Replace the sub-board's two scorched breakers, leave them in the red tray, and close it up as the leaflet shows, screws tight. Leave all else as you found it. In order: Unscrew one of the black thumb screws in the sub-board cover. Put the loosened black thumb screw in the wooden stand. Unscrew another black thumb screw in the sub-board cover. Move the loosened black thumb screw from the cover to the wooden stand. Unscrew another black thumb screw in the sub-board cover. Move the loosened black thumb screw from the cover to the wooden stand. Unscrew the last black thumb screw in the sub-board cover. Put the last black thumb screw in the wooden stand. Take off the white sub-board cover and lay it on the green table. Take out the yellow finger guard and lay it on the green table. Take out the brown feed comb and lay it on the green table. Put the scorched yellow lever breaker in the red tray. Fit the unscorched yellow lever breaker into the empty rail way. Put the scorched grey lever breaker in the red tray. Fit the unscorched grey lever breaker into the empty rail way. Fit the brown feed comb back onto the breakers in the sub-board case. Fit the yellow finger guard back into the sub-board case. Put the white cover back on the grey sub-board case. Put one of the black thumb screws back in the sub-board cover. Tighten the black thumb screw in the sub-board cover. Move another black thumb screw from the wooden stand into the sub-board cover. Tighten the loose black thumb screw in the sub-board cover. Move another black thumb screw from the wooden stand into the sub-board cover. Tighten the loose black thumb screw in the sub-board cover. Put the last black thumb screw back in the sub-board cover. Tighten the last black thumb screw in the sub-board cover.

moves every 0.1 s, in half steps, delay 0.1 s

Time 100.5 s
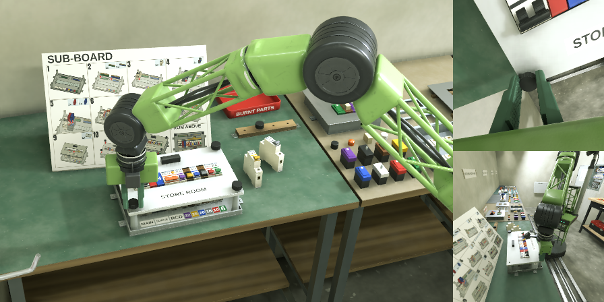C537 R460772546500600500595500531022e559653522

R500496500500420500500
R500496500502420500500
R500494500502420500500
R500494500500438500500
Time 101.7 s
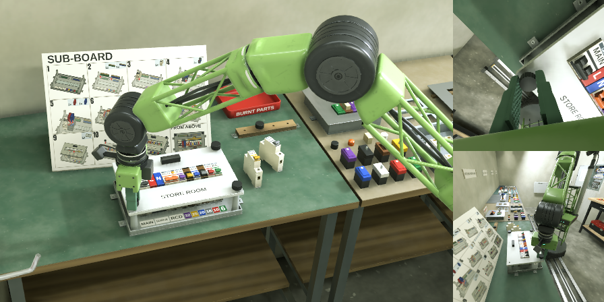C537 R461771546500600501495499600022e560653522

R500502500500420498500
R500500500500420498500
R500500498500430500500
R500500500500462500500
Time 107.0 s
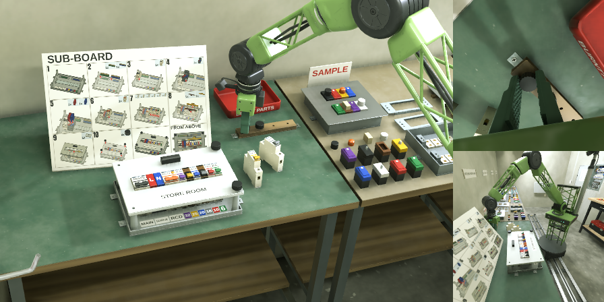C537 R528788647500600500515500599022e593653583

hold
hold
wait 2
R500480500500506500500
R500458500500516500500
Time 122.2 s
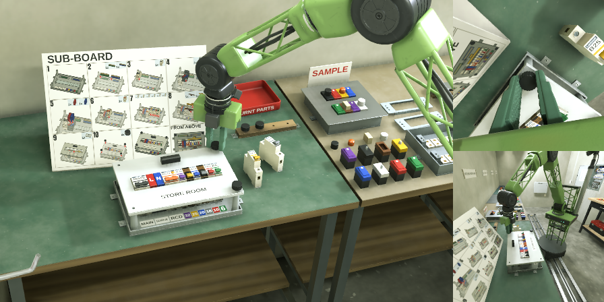C537 R507772604500600500598500481022e586641555

R500498502500422500500
R500498502500422500500
R500498502500420500500
R498498502500420500500
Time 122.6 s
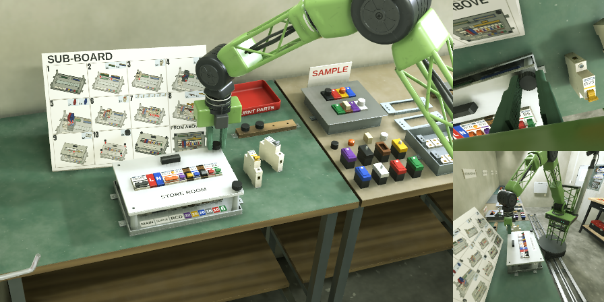C537 R507772604500600500594500534022e586640555

R498498502500422500500
R498498502500422500500
R498498502500420500500
R498498502500420500500
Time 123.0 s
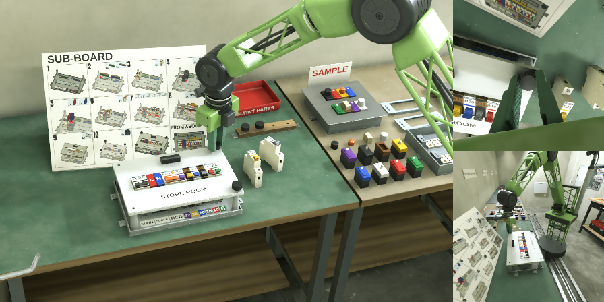C537 R507772604500600501551499586022e586640554

R498498502500422500500
R498498502498422500500
R498498502498420500500
R498498500500420500500
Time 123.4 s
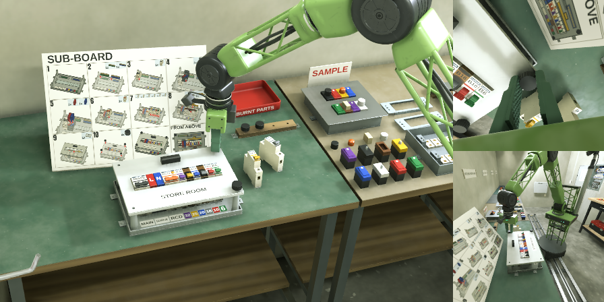C537 R507772604500600500501500600022e586640555

R498498500500422500500
R498498500500422500500
R498498500498420500500
R498498500498420500500
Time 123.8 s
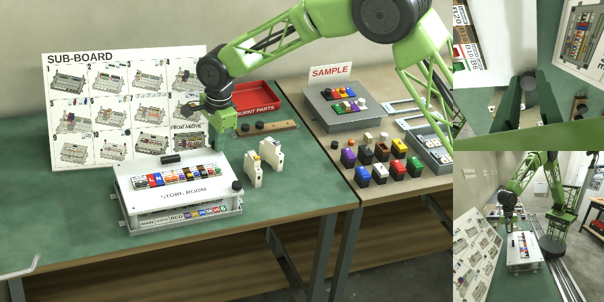C537 R507772604500600500437500578022e586640555

R498498500500422500500
R498498500500422500500
R498498500498420500500
R498498500500420500500
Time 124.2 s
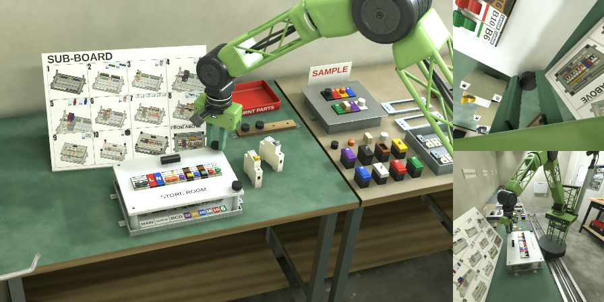C537 R507772604500600500404500528022e586640555

R498498500500422500500
R498498500500422500500
R500498500500420500500
R500498500500420500500
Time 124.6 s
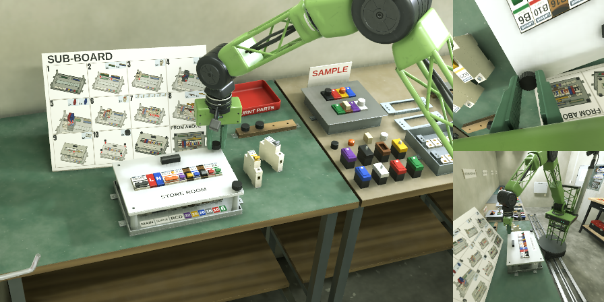C537 R507772604500600500405499468022e586640555

R500498500500422500500
R500498500500428500510
R500500500500454498508
hold
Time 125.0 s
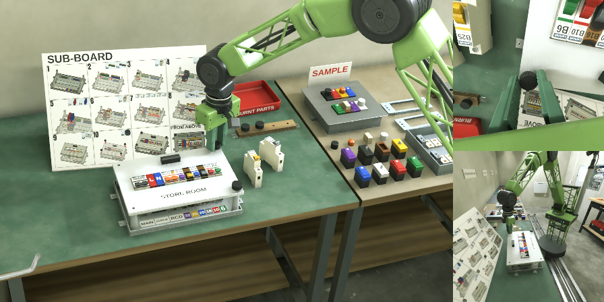C537 R507772604500600500432500427031e586640555

R498500498500498500500
R500498500
R500500500
hold
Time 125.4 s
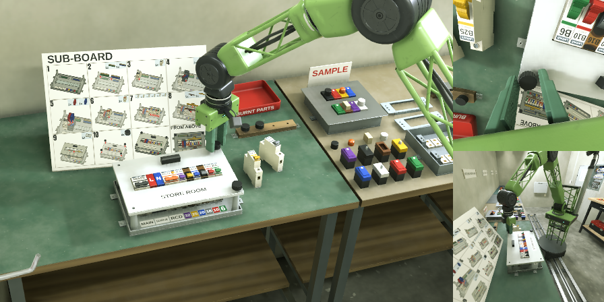C537 R507772604500600500433500426031e586640555

hold
hold
R500500500500534500500
R500500500500568500500
R500500500500578500500
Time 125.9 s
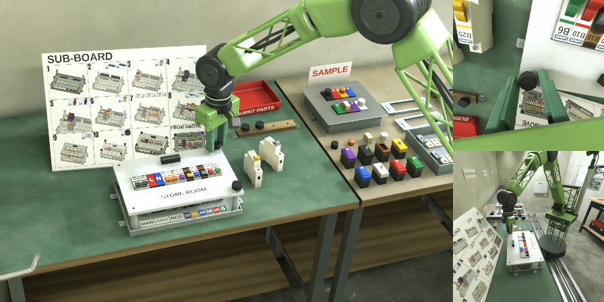C537 R507772604500600500421500439031e586640555

R500500500500580500500
R500500500500580500500
R500500500500578500500
R500500500500578500500
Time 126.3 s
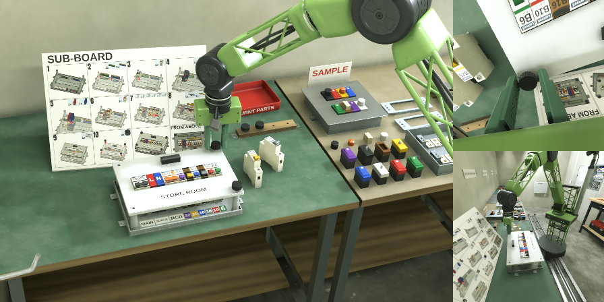C537 R507772604500600500400500496031e586640555

R500500500500578500500
R500500500500578500500
R500500500500580500500
R500500500500580500500
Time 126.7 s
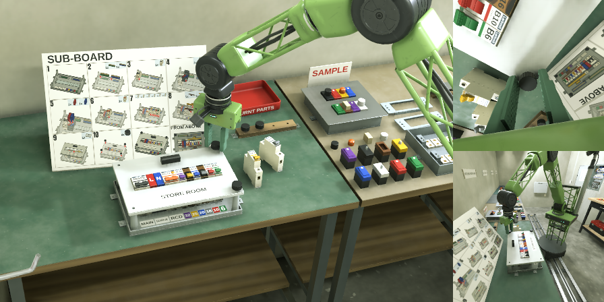C537 R507772604500600500412500547031e586640555

R500500500500578500500
R500500500500578500500
R500500500500580500500
R500500500500580500500
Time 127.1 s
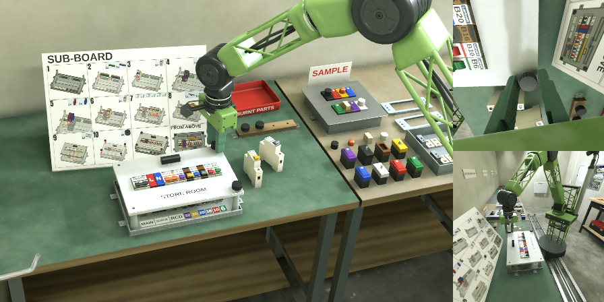C537 R507772604500600500454500589031e586640555

R500500500500578500500
R500500500500578500500
R500500500500578500500
R500500500500578500500
